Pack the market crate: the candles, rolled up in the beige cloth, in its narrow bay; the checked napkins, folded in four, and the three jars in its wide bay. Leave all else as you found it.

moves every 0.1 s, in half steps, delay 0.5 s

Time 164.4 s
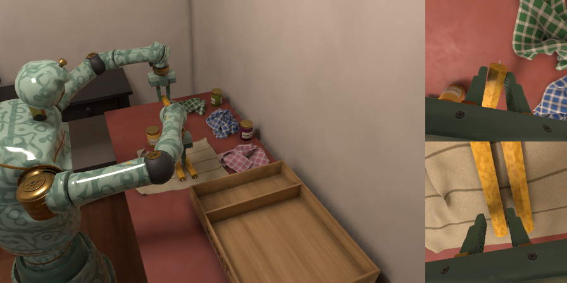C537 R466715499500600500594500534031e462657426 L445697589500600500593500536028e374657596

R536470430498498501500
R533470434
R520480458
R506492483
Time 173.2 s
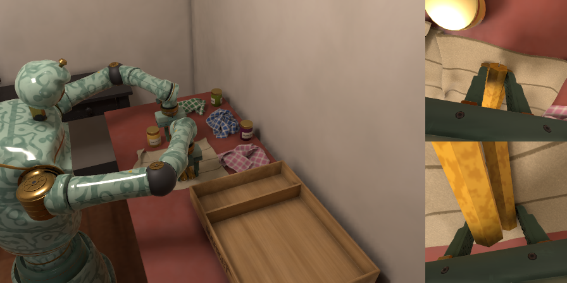C537 R475726493500600500594500535060e463662421 L459713534500600500593500536028e401660577

L499508498
L497508499
L497508499
L498508501
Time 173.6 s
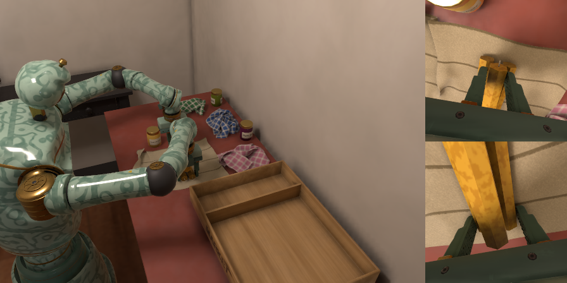C537 R475726493500600500594500535060e463662421 L461717529500600501593500536028e404663574

L500508500
L500508500
L497506499500500500500
hold
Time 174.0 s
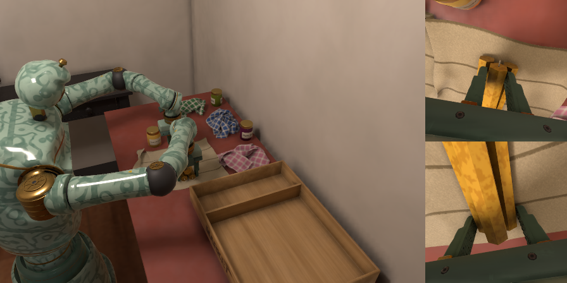C537 R475726493500600500594500535060e463662421 L461719529500600500593500536027e404664574

hold
L500498500
hold
L500500500503502501510
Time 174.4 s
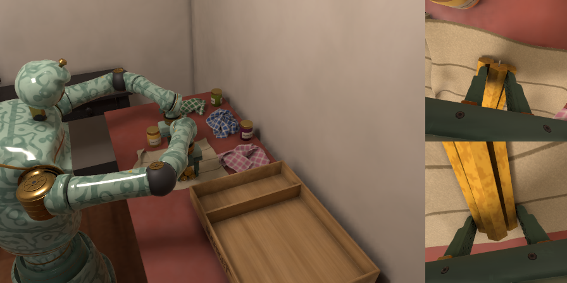C537 R475726493500600500594500535060e463662421 L461721529500600499593500536028e404666574

L497500499503500501507
L497498499500500500500
hold
hold
hold
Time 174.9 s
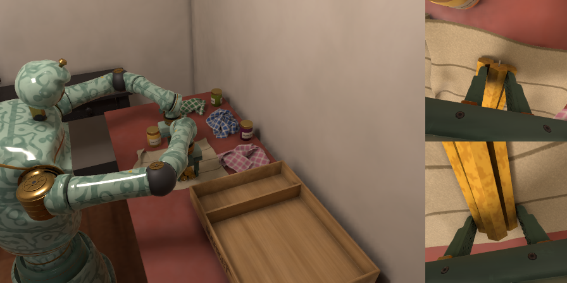C537 R475726493500600500594500535060e463662421 L461721529500600499593500536027e404665574

hold
hold
L500490500
L500480500
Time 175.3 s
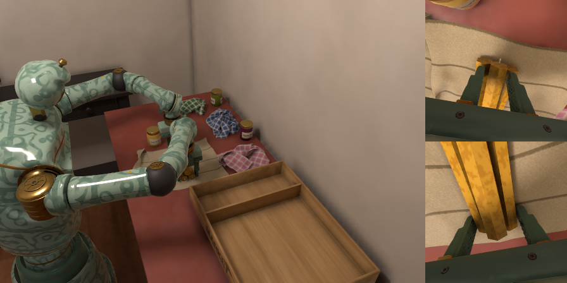C537 R475726493500600500594500535060e463662421 L461721529500600500593500536034e404665574

L499474498
L497474499
L498476501
L498478501
L500484500
hold
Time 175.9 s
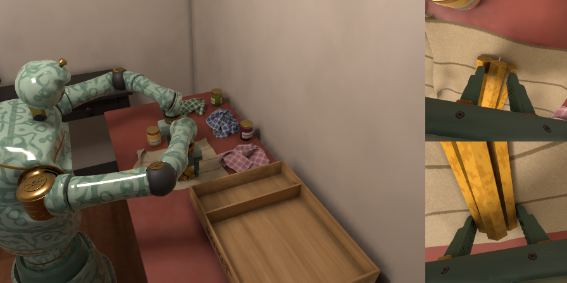C537 R475726493500600500594500535060e463662421 L461719529500600500593500536034e404664574

hold
hold
R498498501500500500507
hold
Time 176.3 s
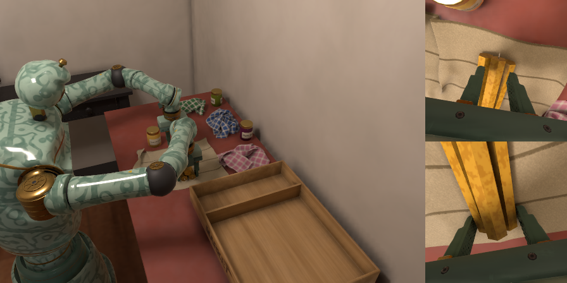C537 R475726493500600500594500535060e463662421 L461714530500600500593500536034e404661574

hold
hold
hold
hold
R499482498e500496500
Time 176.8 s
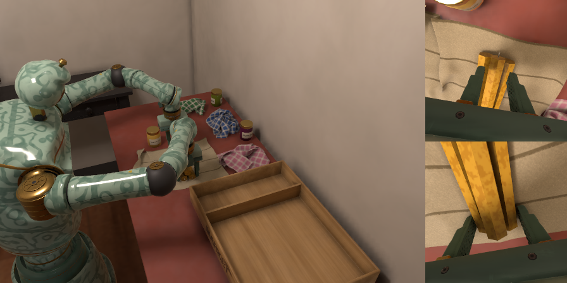C537 R475726493500600500594500535067e463662422 L461714530500600500593500536034e404661574

R499464498e499488498
R499454498
R498456501
R500458500
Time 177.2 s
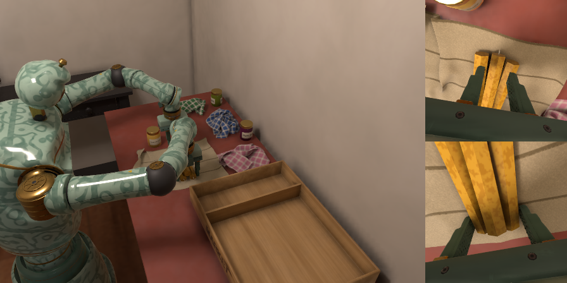C537 R475726493500600500594500535067e463662422 L461714530500600500593500536034e404661574

R500460500
R499472498
hold
hold
